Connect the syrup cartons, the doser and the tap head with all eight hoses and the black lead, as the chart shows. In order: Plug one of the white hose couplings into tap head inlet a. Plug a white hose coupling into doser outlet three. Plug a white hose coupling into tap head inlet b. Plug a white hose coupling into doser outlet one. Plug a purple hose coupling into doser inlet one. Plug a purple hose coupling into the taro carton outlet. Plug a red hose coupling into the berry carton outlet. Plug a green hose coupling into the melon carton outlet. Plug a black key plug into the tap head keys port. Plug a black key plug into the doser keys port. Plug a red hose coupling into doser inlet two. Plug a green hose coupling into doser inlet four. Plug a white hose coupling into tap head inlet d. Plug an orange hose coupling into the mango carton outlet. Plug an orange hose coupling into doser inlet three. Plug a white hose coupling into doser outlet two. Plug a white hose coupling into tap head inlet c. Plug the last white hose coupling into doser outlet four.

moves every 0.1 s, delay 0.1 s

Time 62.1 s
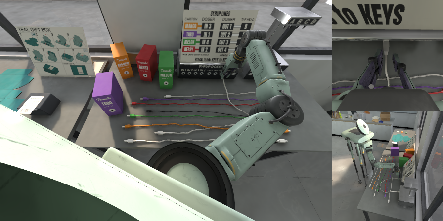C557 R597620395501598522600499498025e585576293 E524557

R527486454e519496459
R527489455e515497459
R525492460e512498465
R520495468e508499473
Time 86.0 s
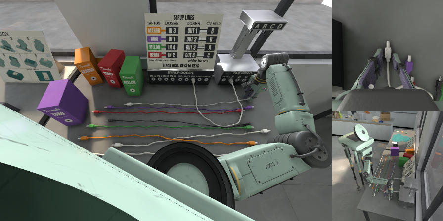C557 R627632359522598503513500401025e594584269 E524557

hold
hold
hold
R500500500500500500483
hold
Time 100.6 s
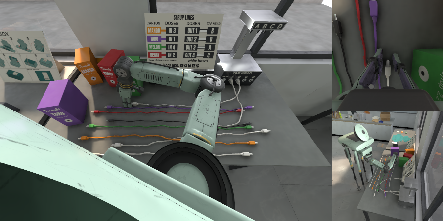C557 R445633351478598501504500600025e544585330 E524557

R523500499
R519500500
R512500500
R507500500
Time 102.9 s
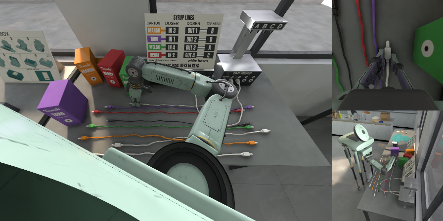C557 R455633350479598501504500600015e554586324 E524557

R507477502500501500500
R513472504500504500500e509482496
R521473506500509500500
R527477509500515500500
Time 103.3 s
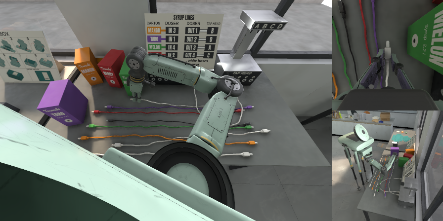C557 R461621352479598503511499599015e558580322 E524557

R532483511500521500500
R534488511499526500500
R535491511500528500500
R535494511500528499500e521492482
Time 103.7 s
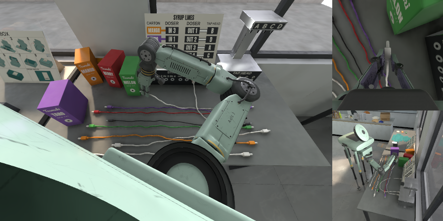C557 R474615356480598509542500591015e565578317 E524557

R536495512500529499500e520490481
R535496512500529499500
R535497511500529499500
R536497512500529500500
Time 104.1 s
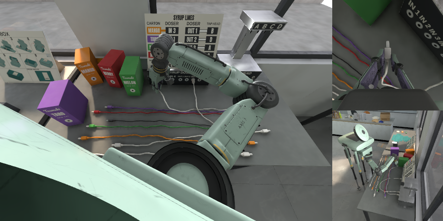C557 R489613361487598517577500564015e574575309 E524557

R536498512500529500500e513493484
R536500512500529499500
R535502512501527499500
R535504514501525500500
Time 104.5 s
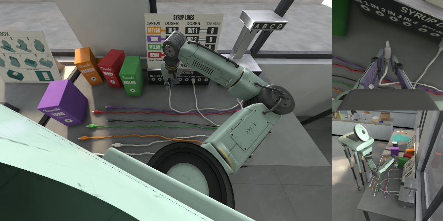C557 R508613367496598522598499519015e580572301 E524557

R533507515500519500500
R531511516500513500500
R524515517e503506496
R515517516500502499500e501505499
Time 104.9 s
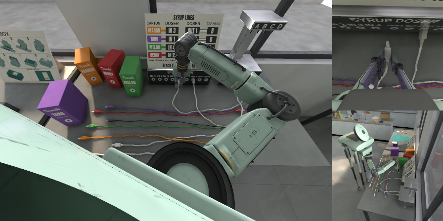C557 R520617373500598522600500498015e582574298 E524557

R508514511e500504501
R503510507
R500504503
hold
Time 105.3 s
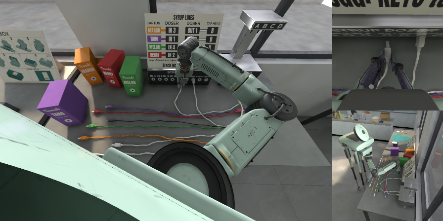C557 R523622378501598522600499497015e582576298 E524557

hold
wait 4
R500501501
R500501503
R500501505500500501500
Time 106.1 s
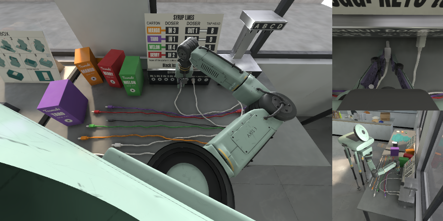C557 R523622378502598522600499498015e582576298 E524557

R500501505
R500500505
R500500505
R501500505
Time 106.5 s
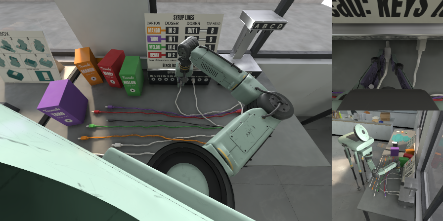C557 R523622381501598522600500497015e581577300 E524557

R501500505
R500500505
R500500506501500499500
R500500507
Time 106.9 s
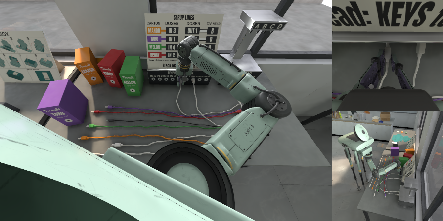C557 R523622383501598521600500498015e580577301 E524557

R501500507
R501500507
R501500507502500500500
R500500509
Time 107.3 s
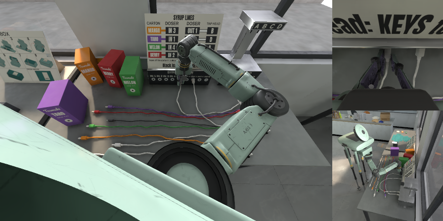C557 R523622384501598521600499498015e579577302 E524557

R500500511
R501500511
R500500508
hold
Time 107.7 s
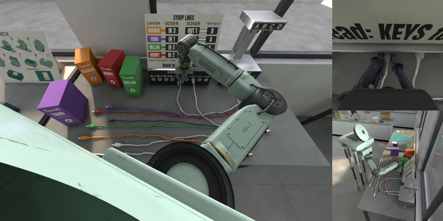C557 R523622386501598521600499498015e578577303 E524557

hold
R501500505
R501500503502501500500
R501500500
R501500499
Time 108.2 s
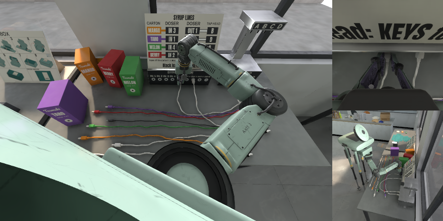C557 R523622385501598521600499498015e578577303 E524557

R500500498
hold
hold
R500500500500500500500
hold
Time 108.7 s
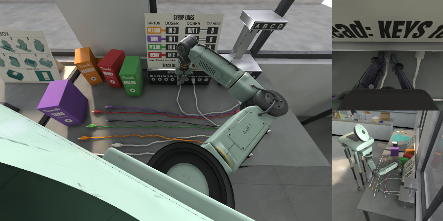C557 R523623385501597523600499498015e579577302 E524557

hold
hold
R500500499500500500510
hold
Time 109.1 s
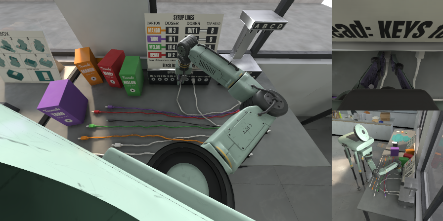C557 R523623385501597523600499498015e579577302 E524557

hold
hold
hold
hold
R500494497499500500500
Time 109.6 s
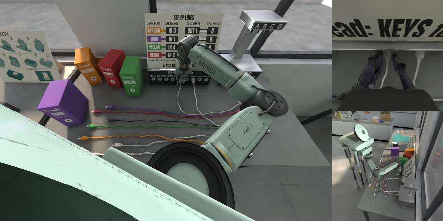C557 R523623385501597523600499498025e579577302 E524557

R501487491
R500483482
R499483474
R496487472500497500500
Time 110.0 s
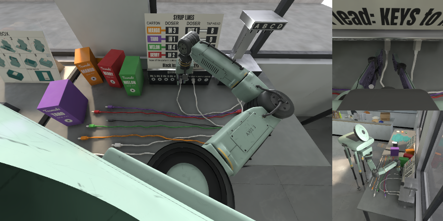C557 R523617379501598522600499498025e580575300 E524557

R491494474500494500500e507498489
R476498476499488500500e502497497
R460500476499483500500e495499508
R447501478499479500500e488502519
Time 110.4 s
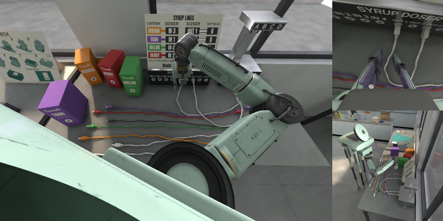C557 R515614368498597522599499512025e583574296 E524557

R440501481499476500500
R436502483499474500500
R435503484500474501500
R437502487500474501500
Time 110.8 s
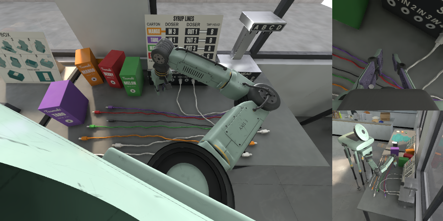C557 R485616358490598519586499551025e572576310 E524557

R435503487500473500500e461495534
R436504487499474500500e460494532
R434504487499474501500e455498531
R435505487500474501500
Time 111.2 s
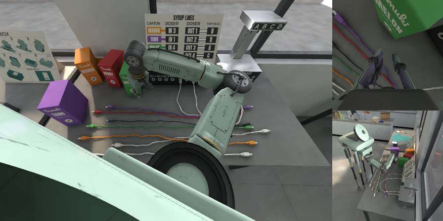C557 R460616353484598514563499578025e558574322 E524557

R436506487500474501500
R442507487500475501500
R448508488500475501500
R459508490500478500500e465502511
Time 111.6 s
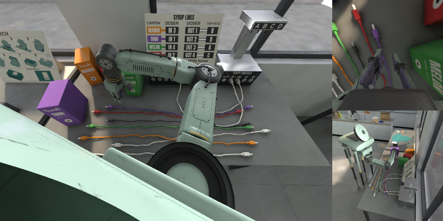C557 R433619348480598506528500596025e536575333 E524557

R470508492500483500500
R480506495501488501500
R489505497501493501500
R495503498
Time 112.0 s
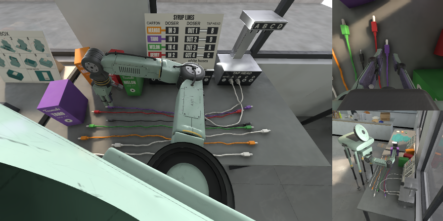C557 R421622344479598501505499600025e523576337 E524557

hold
R500500500
hold
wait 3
R500504501
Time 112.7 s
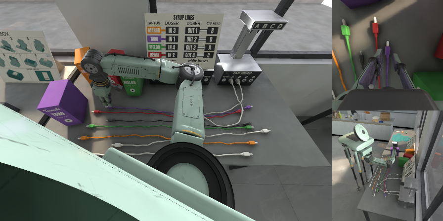C557 R420623344479598501503499600025e522577337 E524557

R500509501
R501512501
R501512500
R500511500
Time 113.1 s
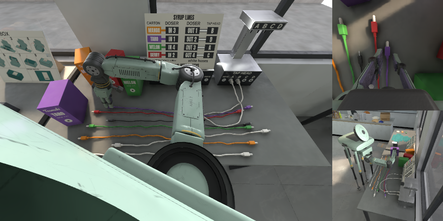C557 R420627344479598501503499600025e522580337 E524557

R500510500
R500509500
R500508500
R500506500
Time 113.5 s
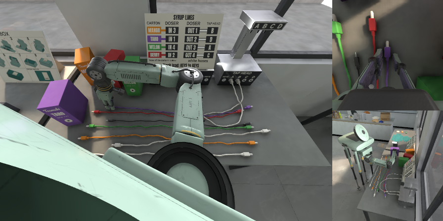C557 R420631344479598501503499600025e523582337 E524557

R500504500
R500503500
hold
hold
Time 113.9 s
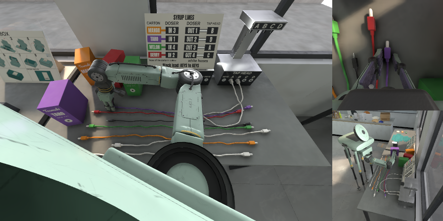C557 R420633344479598501503499600025e523583337 E524557

hold
R500500500500500500484
hold
hold
hold
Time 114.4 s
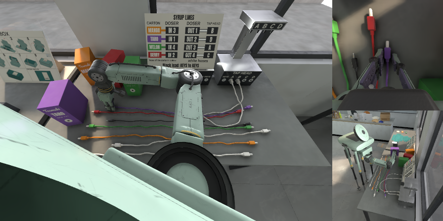C557 R420633344479598501503499600018e523583337 E524557

hold
hold
hold
hold
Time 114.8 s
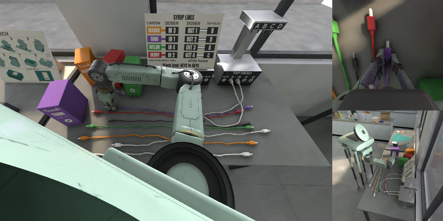C557 R420633344479598501503499600015e523583337 E524557

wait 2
R501493500
R503486501e504491500
R511478501500501500500e509486499
R519473501499503500500e518484497
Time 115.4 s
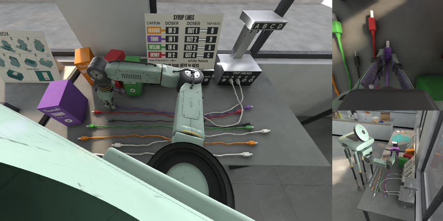C557 R421629345479598501504499600015e523581337 E524557

R528475502499509500500e525487495
R535479504500516500500
R537486503500522500500
R539490503500526499500
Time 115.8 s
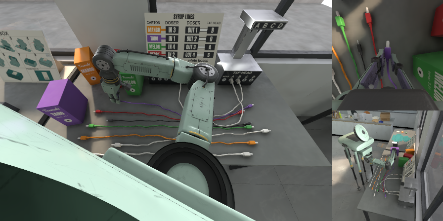C557 R437617346479597507527499596015e538574333 E524557

R539493503500527499500
R539494503499528500500e530492485
R540496504499529500500
R540496506500529499500
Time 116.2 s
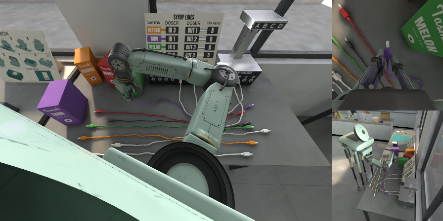C557 R452615347482598513560500580015e549573328 E524557

R539496509500529499500
R537496512500529500500
R536497517500530500500e520492485
R531497522500528499500
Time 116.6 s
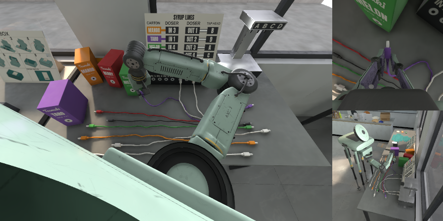C557 R469614351490597520589500545015e561571320 E524557

R522498529500527499500
R512501535500525500500
R506506539500520500500
R503511537501513499500e488499509
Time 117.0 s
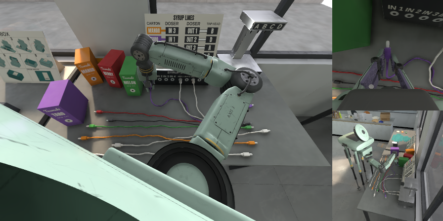C557 R477614365498598521600500507015e562569319 E524557

R502515532501507500500
R501517525
R500515515
R500510508
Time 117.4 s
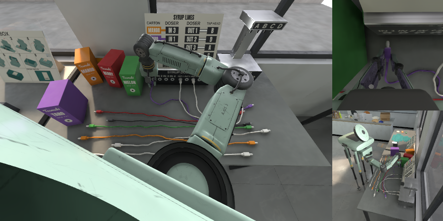C557 R479620378501598521600500497015e557571322 E524557

R500505503
hold
hold
hold
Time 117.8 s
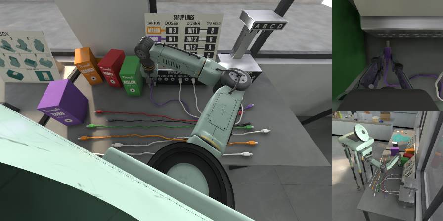C557 R479622379501598522600500498015e557572323 E524557

hold
hold
hold
R499500501
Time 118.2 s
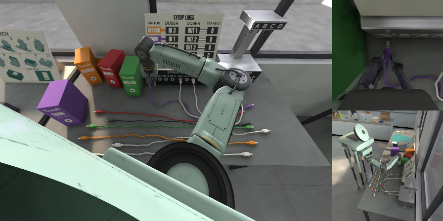C557 R479622379501598522600500498015e557572323 E524557

R499501503
R499501505
R500501505
R500500505
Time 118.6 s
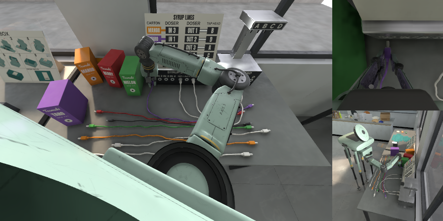C557 R478622381501598522600500498015e556572323 E524557

R500500505
R500500505
R500500505
R500500505
